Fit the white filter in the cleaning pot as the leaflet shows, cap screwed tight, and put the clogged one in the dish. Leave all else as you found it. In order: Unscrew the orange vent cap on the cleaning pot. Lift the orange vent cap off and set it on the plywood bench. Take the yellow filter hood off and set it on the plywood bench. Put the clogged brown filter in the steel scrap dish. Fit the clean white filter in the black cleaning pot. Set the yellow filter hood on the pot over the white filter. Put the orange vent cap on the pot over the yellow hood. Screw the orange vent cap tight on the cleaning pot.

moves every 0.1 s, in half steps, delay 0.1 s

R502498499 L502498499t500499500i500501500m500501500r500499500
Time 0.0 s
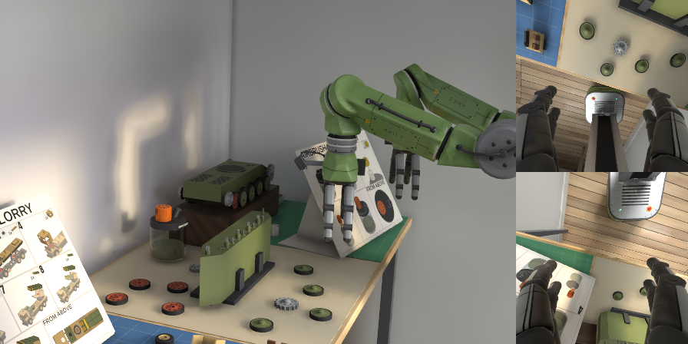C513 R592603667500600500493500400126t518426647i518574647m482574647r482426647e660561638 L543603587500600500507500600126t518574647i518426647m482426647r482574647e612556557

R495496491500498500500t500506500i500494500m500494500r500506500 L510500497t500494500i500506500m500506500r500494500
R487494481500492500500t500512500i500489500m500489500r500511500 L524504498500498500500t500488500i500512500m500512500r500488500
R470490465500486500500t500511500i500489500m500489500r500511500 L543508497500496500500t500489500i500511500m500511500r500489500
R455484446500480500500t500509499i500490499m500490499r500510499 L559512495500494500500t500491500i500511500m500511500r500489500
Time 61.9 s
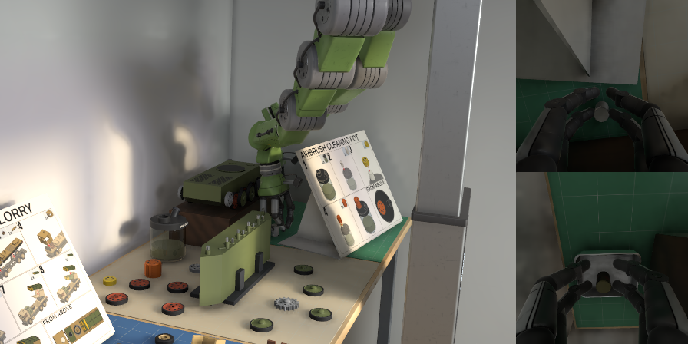C513 R515648800500600500464500407031t518476647i518524646m482524646r482476647e550558736 L520648719520598494448505415007t519512645i518489645m482482647r482517647e528556654

hold
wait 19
R502478499t500499500i500501500m500501500r500499500 L498480496
R502456499 L493458499
R501428497 L488430507
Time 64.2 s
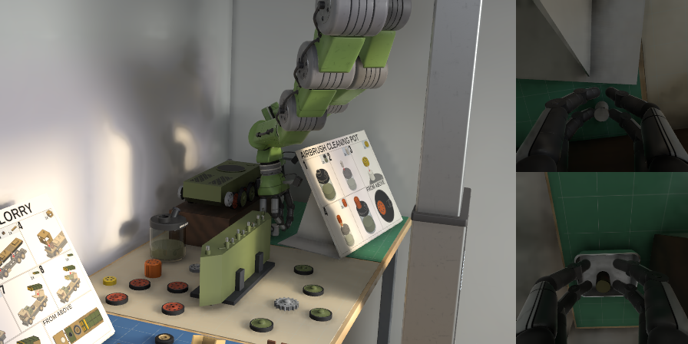C513 R515646800500600500464500407032t518476647i518524646m482524646r482476647e550558735 L520647719520598494448505415007t519512645i518490645m482482647r482518647e528557653

R503406494 L484408513
R509388491 L483392518
R517384484t500497500i500503500m500503500r500497500 L483390514
R525384475t500491500i500508500m500508500r500491500 L479398491496498502500
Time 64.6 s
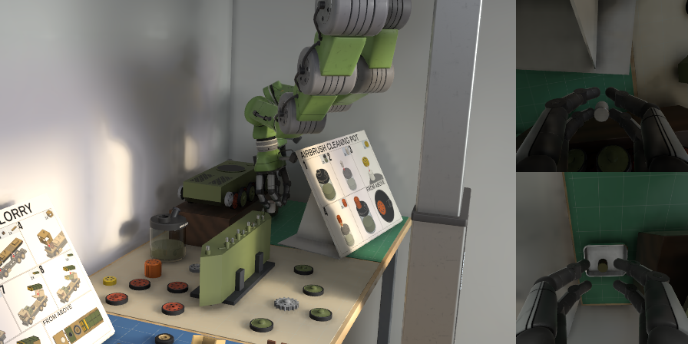C513 R516627800499600501464501407033t518476647i518525646m482525646r482476647e553556731 L516629722520598494448506415007t519512645i518490645m482482647r482518647e527558652

R530394468t500492500r500492500 L477412458494498506500
R534412466 L476432422494496506500
R530434468 L474446398492494507500
R521460475m500501500 L470464389491494509500
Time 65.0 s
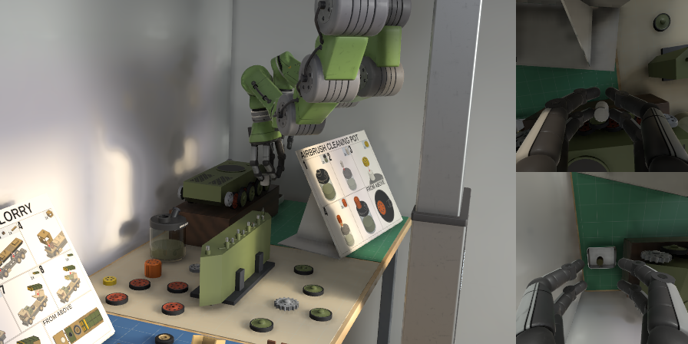C513 R522605794499600501464501407049t518467647i518532647m482532646r482468647e557552724 L511610714517598493450502414006t519512645i518490645m482482647r482518647e526559646

R511480487 L464474392491494509500
L448484399489492508500
R502498499 L429492406487492509500
R502500499 L411502419490494510500
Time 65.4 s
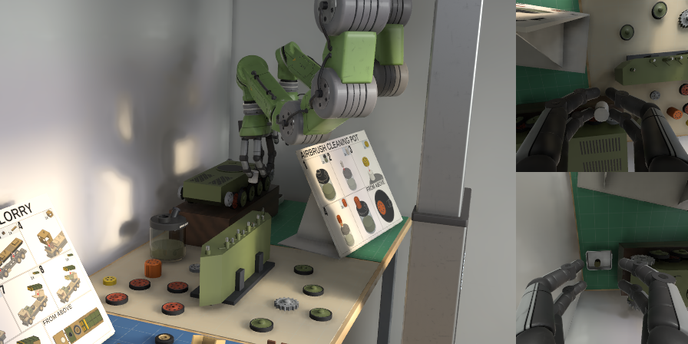C513 R524600791499600500464500407050t518467647i518533647m482533646r482467647e558550722 L502603692511599490455496411006t519512645i518490645m482482647r482518647e528559630

L399508432491494509500
L393514444491494509500
L388518453493496508500
L387520459
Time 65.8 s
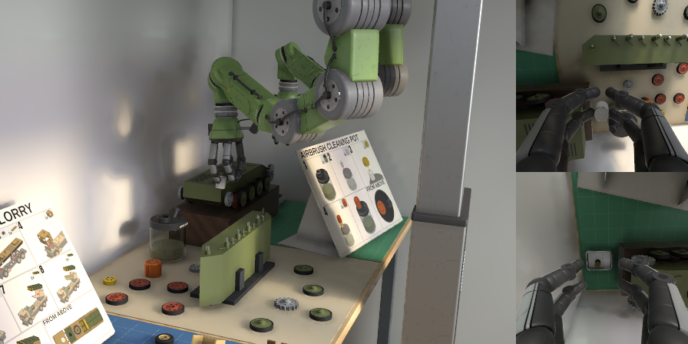C513 R524600791500600500464500407050t518467647i518533647m482533646r482467647e558550723 L481605677505599485460488409006t519512645i518490645m482482647r482518647e523558626

L391520463
L405520467499500503500
L427518474
L457514483
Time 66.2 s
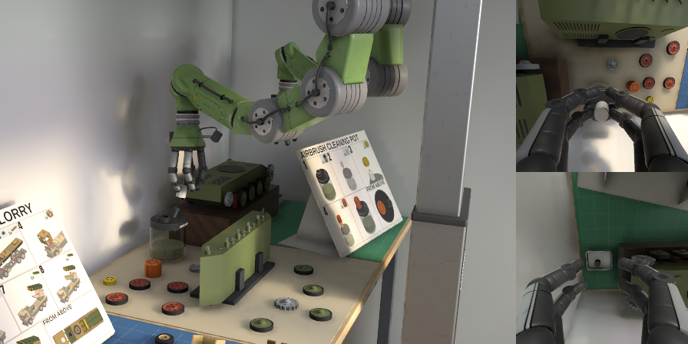C513 R524600791500600500464500407050t518467647i518533647m482533646r482467647e558550723 L458609670504598483461486409006t519512645i518490645m482482647r482518647e511558628

L482510492
L495506496
hold
hold
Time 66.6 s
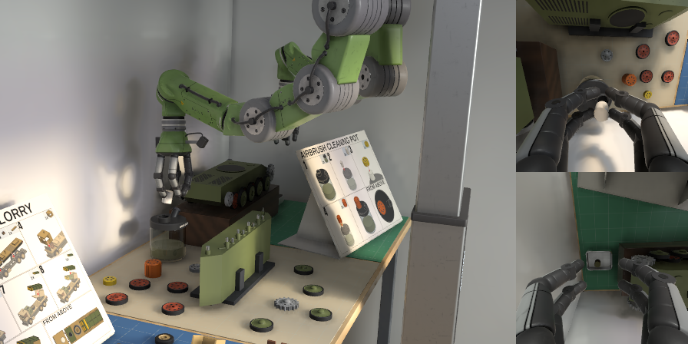C513 R524600791500600500464500407050t518467647i518533647m482533646r482467647e558550722 L452612668504598483461485409006t519512645i518490645m482482647r482518647e508558628

hold
hold
hold
hold
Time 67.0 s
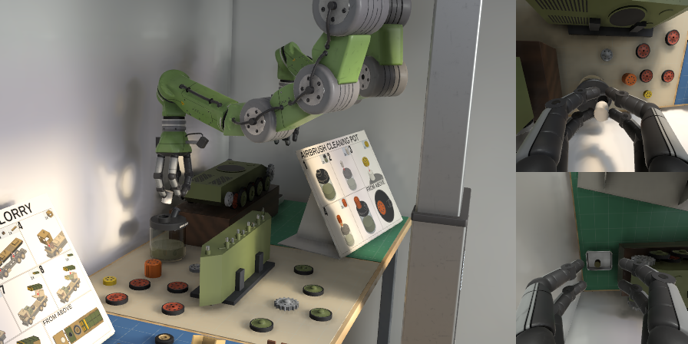C513 R524600791500600500464500407050t518467647i518533647m482533646r482467647e558550723 L452612668503598483461485409006t519512645i518490645m482482647r482518647e508558628

hold
hold
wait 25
L496514493496500502500
L492530489495500503500
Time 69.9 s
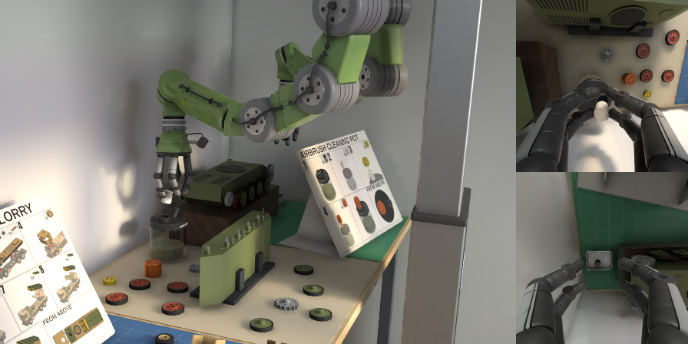C513 R524600791500600500464500407050t518467647i518533647m482533646r482467647e558550723 L451612668503598482461485409006t519512645i518490645m482482647r482518647e508558628

L492534489
L495528491
L499520494500500500500
L503510496
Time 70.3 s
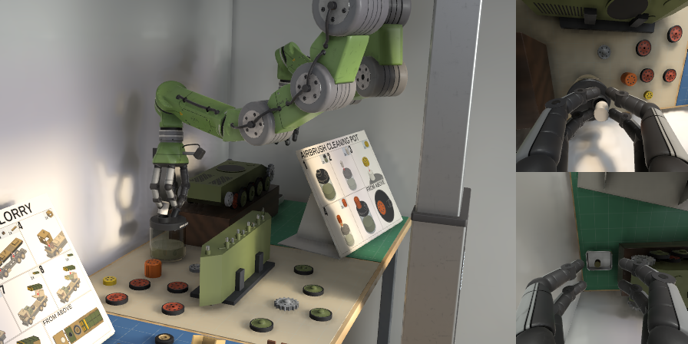C513 R524600791500600500464500407050t518467647i518533647m482533646r482467647e558550723 L450619666502598480461482409006t519512645i518490645m482482647r482518647e507560628

L507504501
L509502504
L505504502504500498500
L500504496505500493500
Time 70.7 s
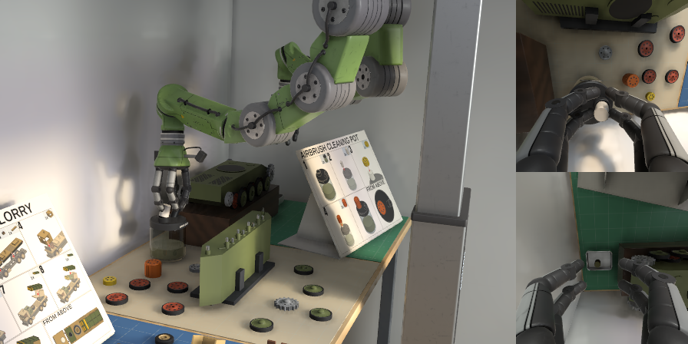C513 R524600791500600500464500407050t518467647i518533647m482533646r482467647e558550722 L451621667502598480461482410006t519512645i518490645m482482647r482518647e507561628

L495506491510500485500
L493506490516500480500
L493506490518500479500
L493504492514500483500
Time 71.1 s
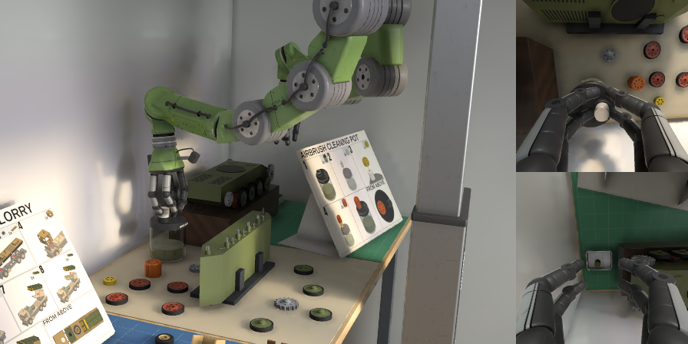C513 R524600791500600500464500407050t518467647i518533647m482533646r482467647e558550723 L449622666514598489460495408006t519512645i518490645m482482647r482518647e504560627

L497502495509500491500
hold
L503498496
hold
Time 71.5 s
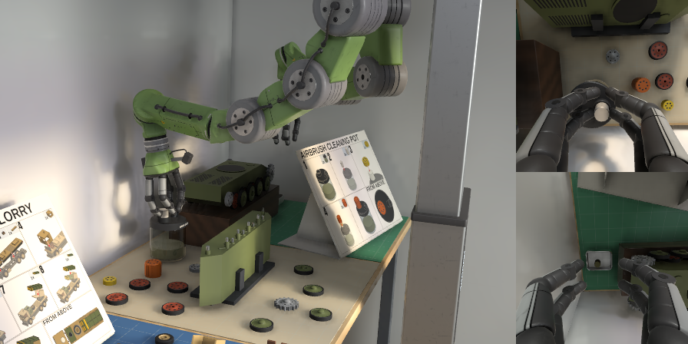C513 R524600791500600500464500407050t518467647i518533647m482533646r482467647e558550723 L449623666520598494460502408006t519512645i518490645m482482647r482518647e500558626

hold
hold
hold
hold
hold
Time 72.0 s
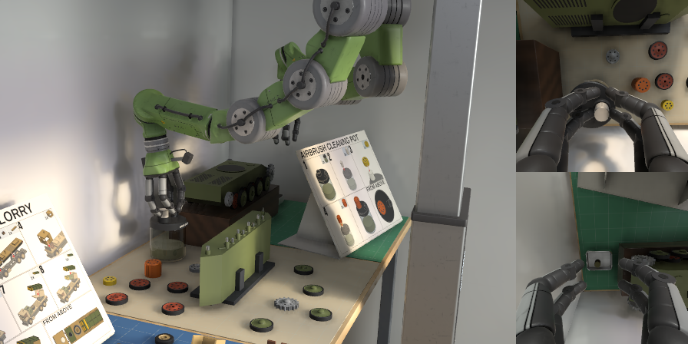C513 R524600791500600500464500407050t518467647i518533647m482533646r482467647e558550723 L449623666520598494460502408006t519512645i518490645m482482647r482518647e501558626

hold
hold
hold
hold
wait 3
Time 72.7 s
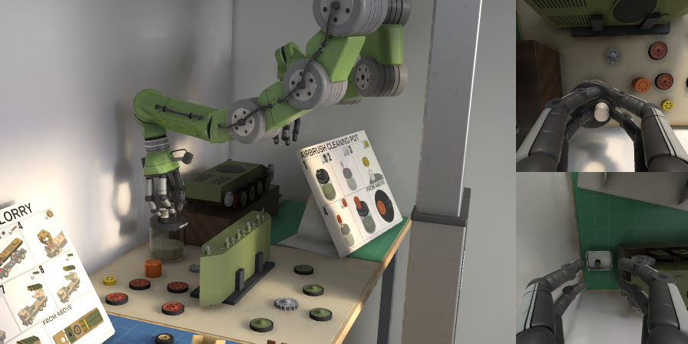C513 R524600791500600500464500407050t518467647i518533647m482533646r482467647e558550723 L449623666520598494460502408006t519512645i518490645m482482647r482518647e501558626

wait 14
L501500497500496500500t500501500i500499500m500506498r500493498
L501500497500494500500t500506501i500494501m500501499r500499499
L501500497t500511501i500487502m500494500r500505500
Lt500512501i500486502m500492500r500508500
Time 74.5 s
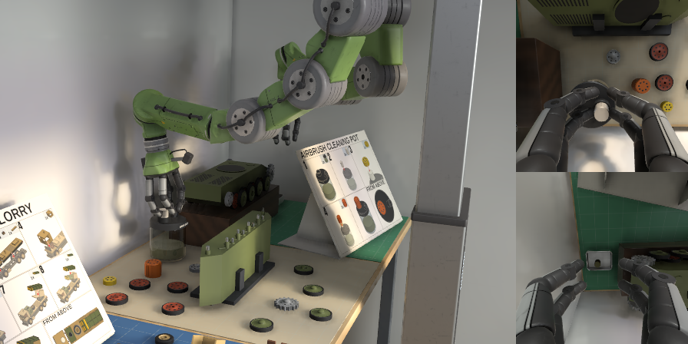C513 R524600791500600500464500407050t518467647i518533647m482533646r482467647e558550722 L449623666520598494462502407013t519516646i518486645m482481647r482519647e500558626

Lm500493500r500508500
L501494497t500501500i500497500m500498500r500502500
L503480496501502502500t500504500i500495500m500496500r500504500
L503464496501504502500
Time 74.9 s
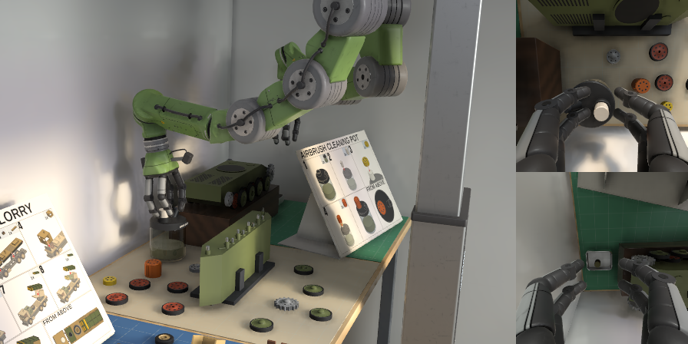C513 R524600791500600500464500407050t518467647i518533647m482533646r482467647e558550723 L449622666520598494462502407033t519525647i518475647m482475647r482525647e500558626

L498460488502502504500
L490466473502498508500
L481490451502494512500
L470514432503490514500
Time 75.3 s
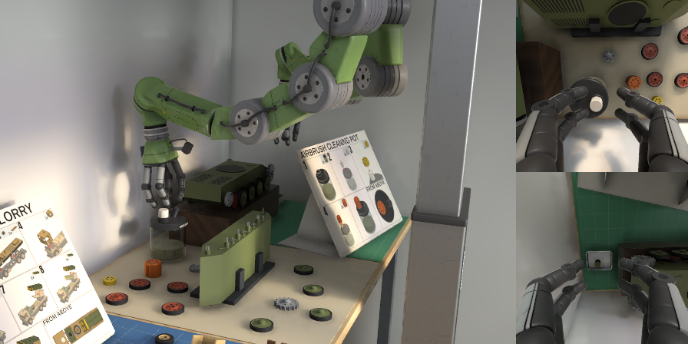C513 R524600791500600500464500407050t518467647i518533647m482533646r482467647e558550722 L447615662515599496462502408041t519529647i518471647m482471647r482528647e502558624

L460532417503486514500
L454544411503484514500
L453556412503484514500
L453564416502484512500
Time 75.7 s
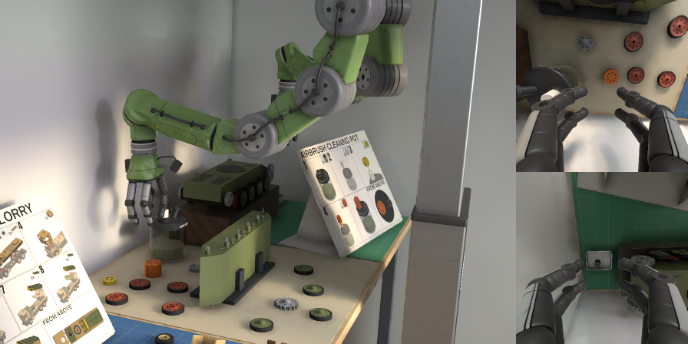C513 R524600791500600500464500407050t518467647i518533647m482533646r482467647e558550723 L437623645505600499472501404042t519529647i518471647m482471647r482528647e505564615

L454566423500484509500
L457568428500484504500
L465560444500486504500
L475548459499490503500
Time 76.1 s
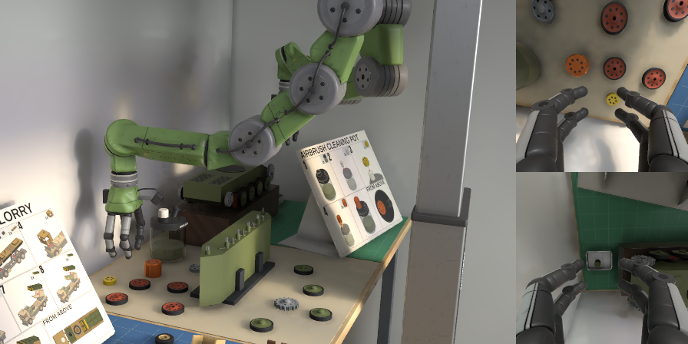C513 R524600791500600500464500407050t518467647i518533647m482533646r482467647e558550723 L427638629501600500483500401042t519529647i518471647m482471647r482529647e501566609

L489532476
L497516490
hold
hold
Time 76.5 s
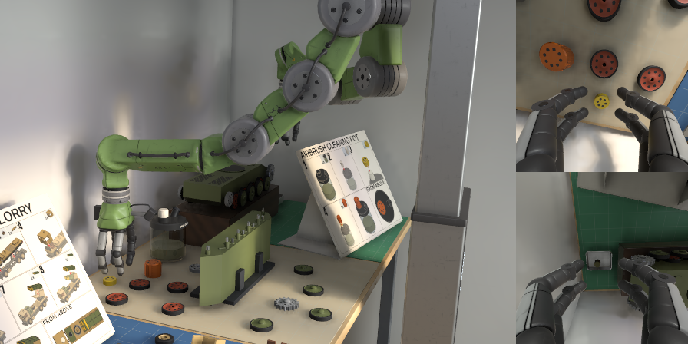C513 R524600791500600500464500407050t518467647i518533647m482533646r482467647e558550723 L425644625500600500486500401042t519529647i518471647m482471647r482529647e498565607

hold
hold
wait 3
L502500499
hold
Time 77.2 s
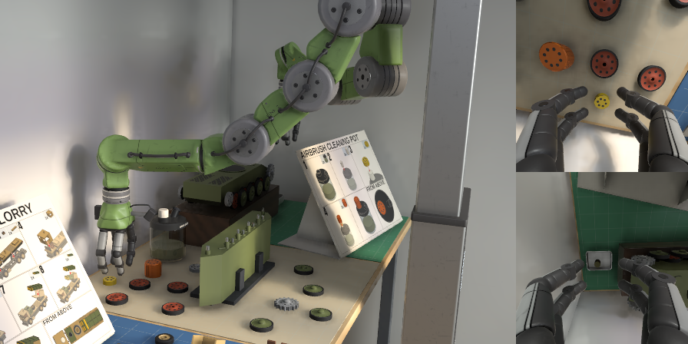C513 R524600791500600500464500407050t518467647i518533647m482533646r482467647e558550723 L425644625500600500486500401042t519529647i518471647m482471647r482529647e498565607

hold
L502498499
hold
L502500499t500498500i500502500m500502500r500498500
L503510496t500496499i500505499m500506499r500494498
L503520496t500498500i500502500m500502500r500498500
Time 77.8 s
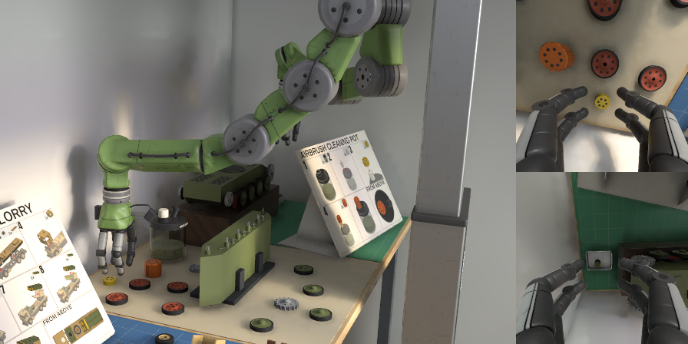C513 R524600791500600500464500407050t518467647i518533647m482533646r482467647e558550723 L425644625500600500486500401041t519528647i518471647m482472647r482528647e498565607

L501528497
L502532499t500498500i500502500m500502500r500498500
L502528499t500492500i500508500m500508500r500492500
L501518497t500494500i500505500m500505500r500495500
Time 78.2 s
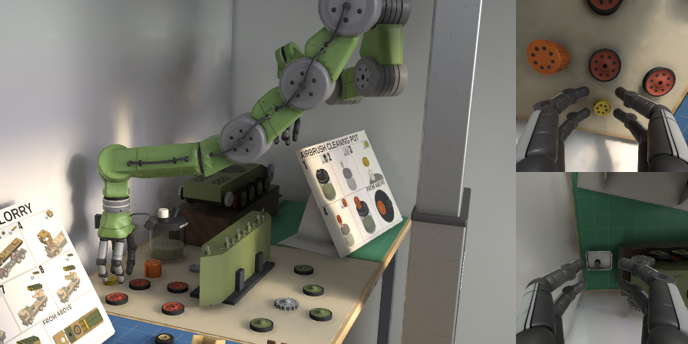C513 R524600791500600500464500407050t518467647i518533647m482533646r482467647e558550723 L425650625500600500486500401036t519526646i518474646m482475647r482526647e496565608

Lt500497499i500505499m500506499r500494499
L504504498
Li500502499
hold
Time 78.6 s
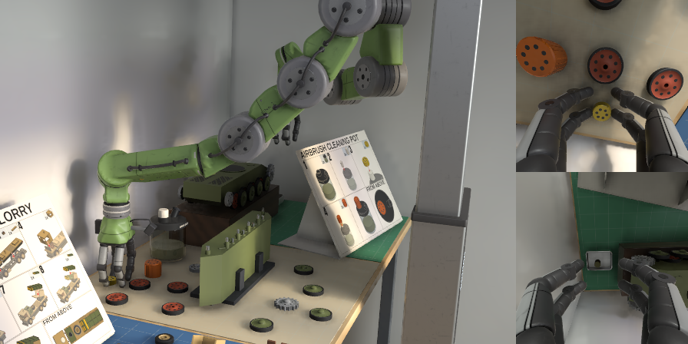C513 R524600791500600500464500407050t518467647i518533647m482533646r482467647e558550723 L425652625500600500486500401024t519520646i518480646m482479647r482522647e496564608

hold
L503486496i500501500
L504468500m500504499
L509448513500502500500
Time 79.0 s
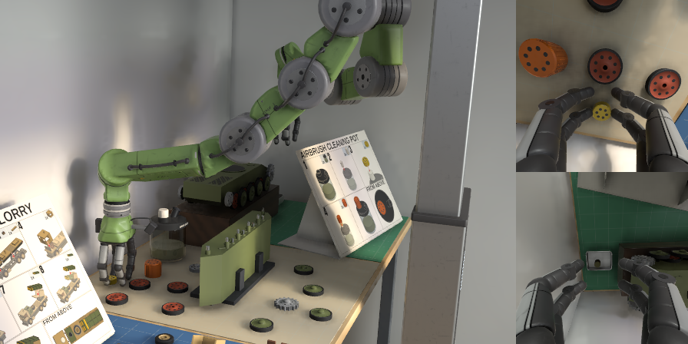C513 R524600791500600500464500407050t518467647i518533647m482533646r482467647e558550723 L425650625500600500486500401023t519520645i518482645m482479647r482522647e496565608

L522438529500506500500
L534432550500510500500
L542432566500514500500
L547432575499514498500
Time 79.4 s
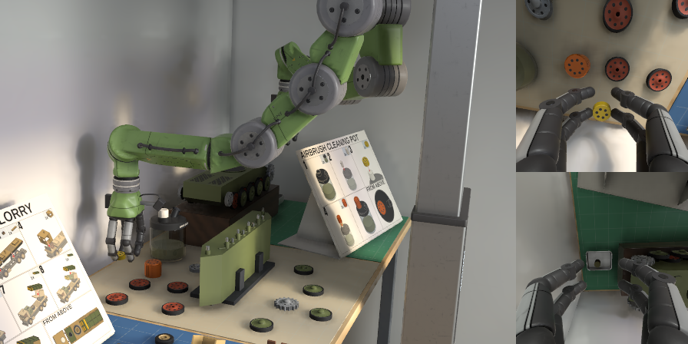C513 R524600791500600500464500407050t518467647i518533647m482533646r482467647e558550723 L430637633499600500481500402022t519520645i518482645m482479647r482522647e503567609

L548432576501514497500
L548432576501516497500
L547432575501516497500
L546436573499514498500
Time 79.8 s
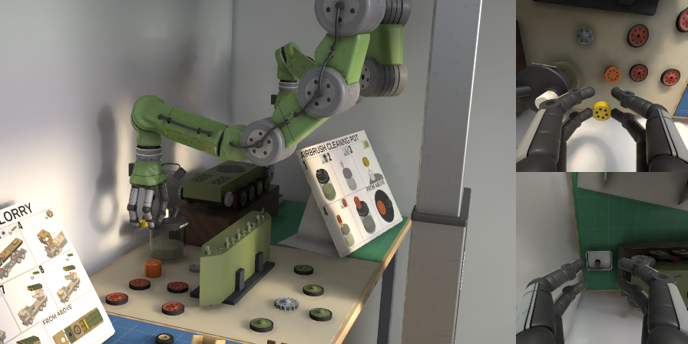C513 R524600791500600500464500407050t518467647i518533647m482533646r482467647e558550723 L440623650499600500470500405022t519520645i518482645m482479647r482522647e509567614

L543444568499512498500
L537458555502512499500
L526474540502508499500
L516490521501504497500
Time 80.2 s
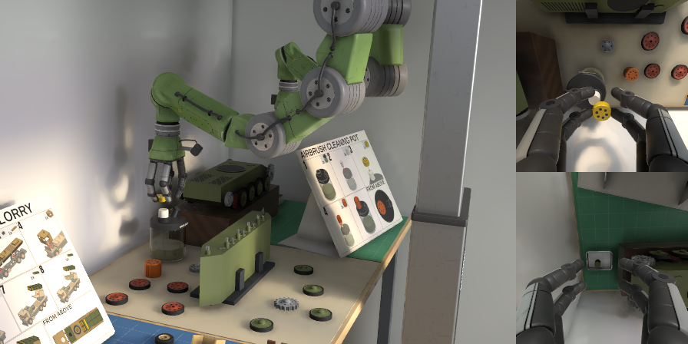C513 R524600791500600500464500407050t518467647i518533647m482533646r482467647e558550723 L448612663499600500461500408022t519520645i518482645m482479647r482522647e511565619

L507500508
hold
hold
hold
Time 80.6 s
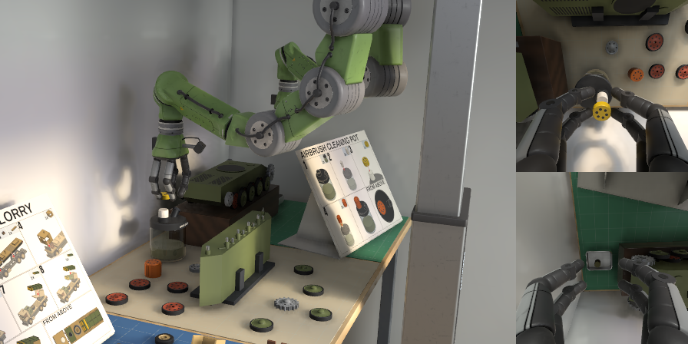C513 R524600791500600500464500407050t518467647i518533647m482533646r482467647e558550723 L450612666500600500461500408022t519520645i518482645m482479647r482522647e511564621

hold
hold
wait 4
L503510496
L503520496
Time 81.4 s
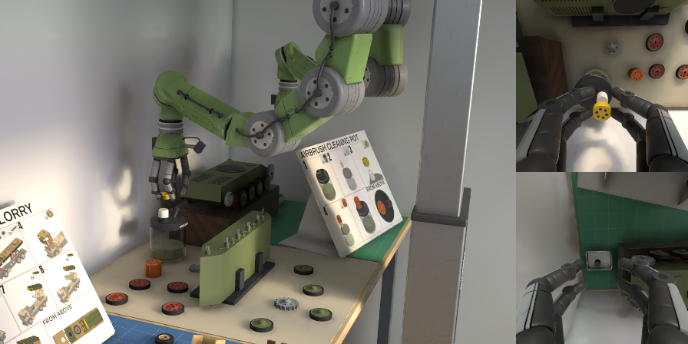C513 R524600791500600500464500407050t518467647i518533647m482533646r482467647e558550723 L450612666500600500461500408022t519520645i518482645m482479647r482522647e511564621

L503522496
L501520497
L503522496
L503520496
